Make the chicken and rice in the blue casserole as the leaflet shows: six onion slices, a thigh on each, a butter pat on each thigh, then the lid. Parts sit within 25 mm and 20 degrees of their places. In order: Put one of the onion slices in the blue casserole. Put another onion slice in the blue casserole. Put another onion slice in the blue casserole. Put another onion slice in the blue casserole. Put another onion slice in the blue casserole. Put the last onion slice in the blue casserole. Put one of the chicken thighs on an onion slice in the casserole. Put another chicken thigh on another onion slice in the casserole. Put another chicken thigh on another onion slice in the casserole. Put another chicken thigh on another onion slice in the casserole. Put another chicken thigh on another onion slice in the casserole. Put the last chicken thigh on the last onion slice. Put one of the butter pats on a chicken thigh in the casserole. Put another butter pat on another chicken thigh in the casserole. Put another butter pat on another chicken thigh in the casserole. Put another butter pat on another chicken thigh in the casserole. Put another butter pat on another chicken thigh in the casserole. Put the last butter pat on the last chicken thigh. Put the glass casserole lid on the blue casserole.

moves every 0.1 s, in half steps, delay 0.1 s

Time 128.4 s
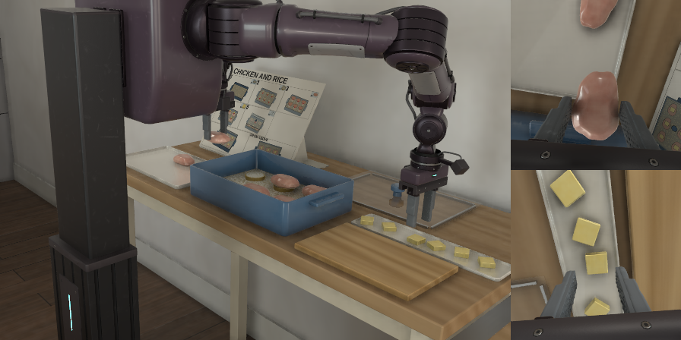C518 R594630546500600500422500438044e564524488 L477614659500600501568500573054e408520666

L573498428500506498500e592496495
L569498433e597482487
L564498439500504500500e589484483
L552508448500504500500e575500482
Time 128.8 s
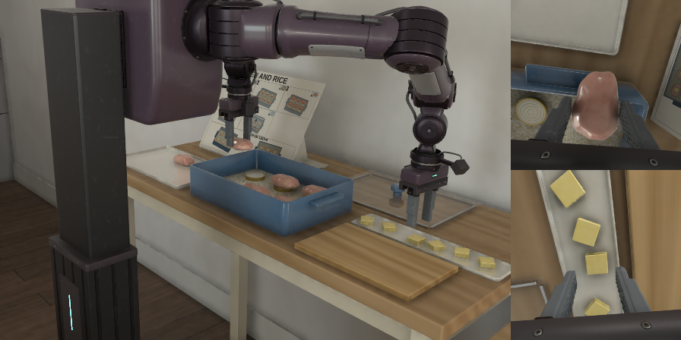C518 R594630546500600500422500438044e564524488 L493614643500600500571500571054e428518665

L539522459500504498500
L524540476500504498500
L509556489
L502554496
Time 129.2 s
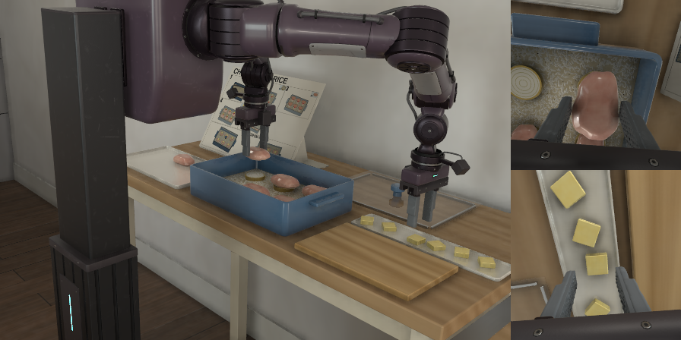C518 R594630546500600500422500438044e564524488 L503619634500600500573500569054e441521661

L498542498
L498524500
L496512498500502500522
L498506500
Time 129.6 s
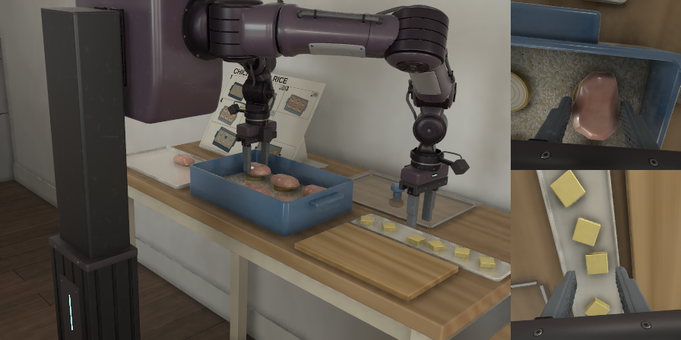C518 R594630546500600500422500438044e564524488 L504629633500600500573500568054e444526661

hold
L496500500
hold
hold
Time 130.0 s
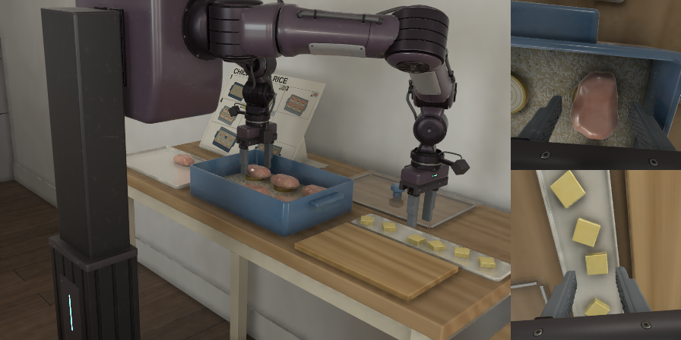C518 R594630546500600500422500438044e564524488 L504630633500600500574500568076e444527660

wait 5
L494500502
hold
hold
hold
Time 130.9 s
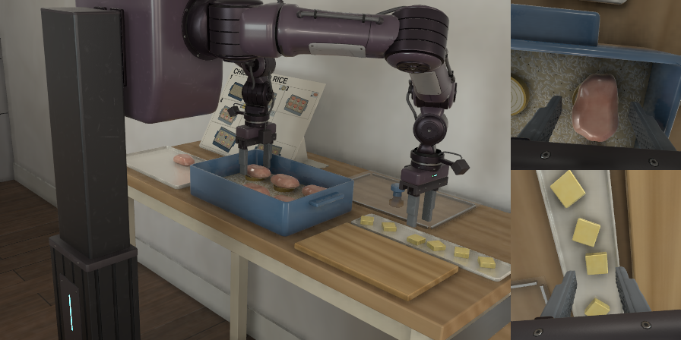C518 R594630546500600500422500438044e564524488 L503630633500600500574500568076e444527661

L498484500
L498464500
L494438502
L490418503500502500500e484452505
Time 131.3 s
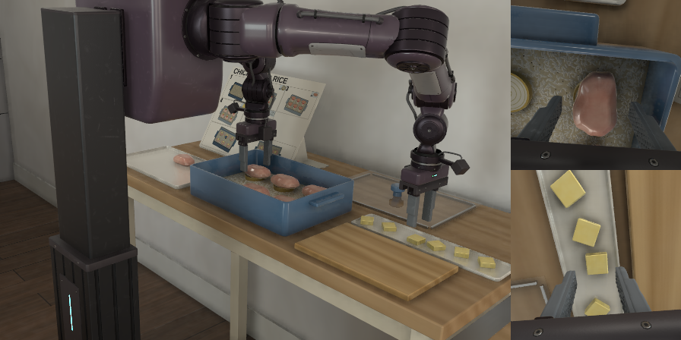C518 R594630546500600500422500438044e564524488 L504627633500600500574500568076e443525661

L483422511500504500500e476442506
L472438522500504500500e466456507
L455466536e451478512
L441490549500504500500e435490515
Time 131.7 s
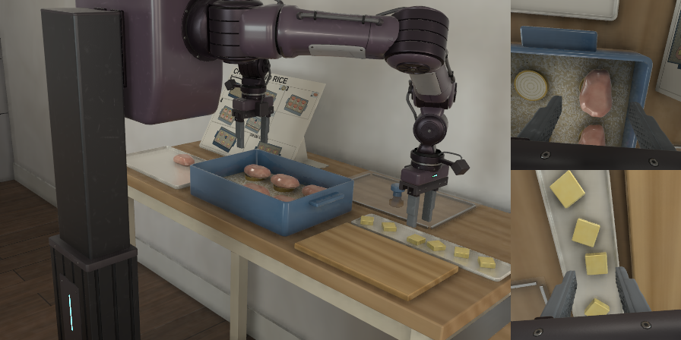C518 R594630546500600500422500438044e564525488 L500611636500600500575500566076e436515663

L430498559
L425500566500504500500
L423500566500504500500
L421500564500504500500
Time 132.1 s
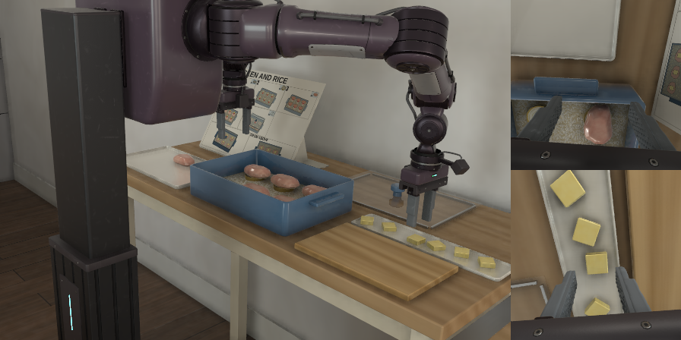C518 R594630546500600500422500438044e564525488 L486609649500600500577500564076e419514665

L423498564500504500500
L423500566500504502500e429500489
L423504566500504502500
L425508564500504500500
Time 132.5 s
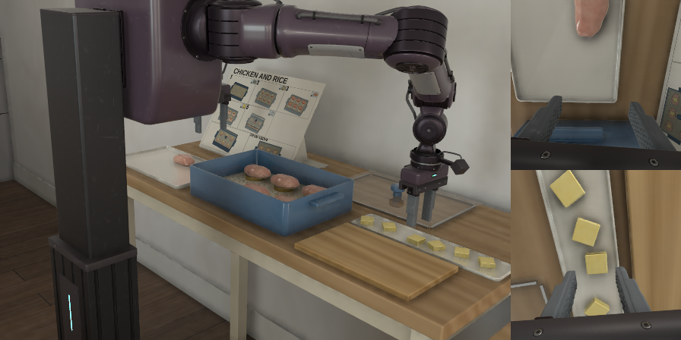C518 R594630546500600500422500438044e564525488 L469610664500600500579500562076e399515664

L426524562502506500500
L432538557
L449554542500504500500
L468562526500504500500
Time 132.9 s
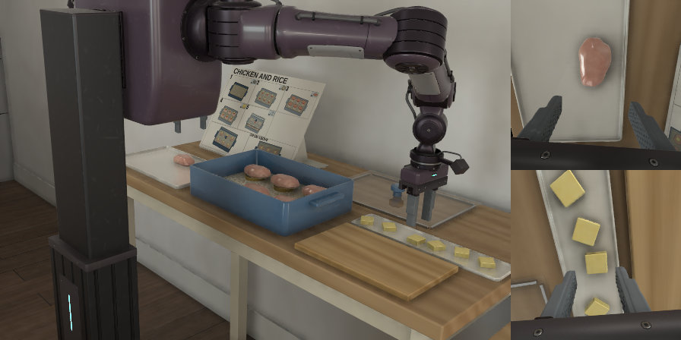C518 R594629546500600500422500438044e564525488 L453615677500600500581500559076e386519660

L483550511
L494530502
L498512498
hold
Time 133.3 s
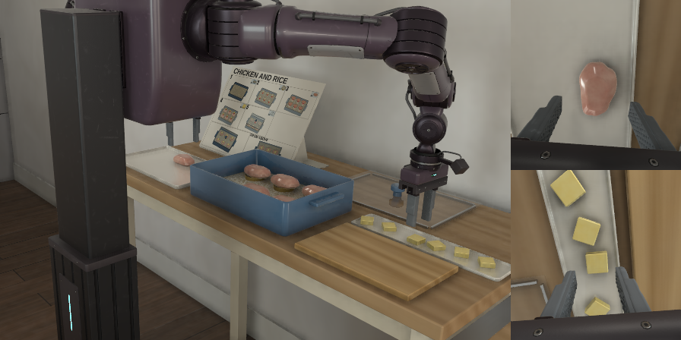C518 R594630547500600500422500438044e564525488 L449626681500600499582500557076e386522660

hold
hold
hold
hold
L502498498
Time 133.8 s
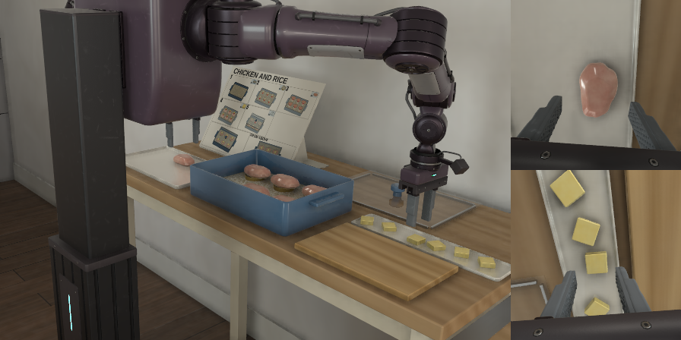C518 R594629546500600500422500438044e564525488 L448626681500600500582500557076e386522660

L502498498
hold
hold
L500516498500502500500
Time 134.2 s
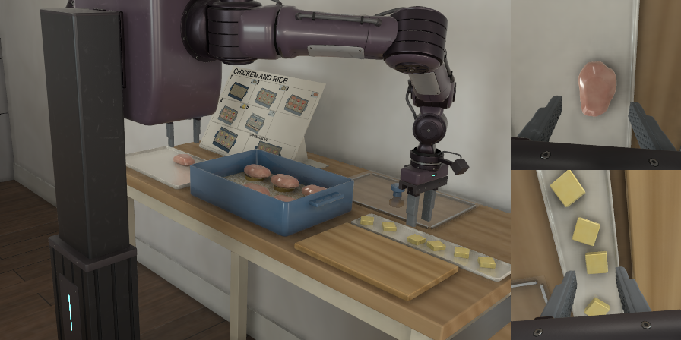C518 R594629546500600500422500438044e564525488 L449626681500600500582500557076e386522661

L500532498
L500544498
L500548500
L498536498
